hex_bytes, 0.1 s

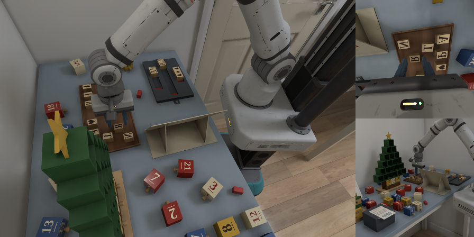R -137 548 383, 1 100 0, -95 1 -30, 39. Base. Camera 601, 9 79 60, 99 -11 0

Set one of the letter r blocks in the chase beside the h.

7FD802821800800800A5B800800800
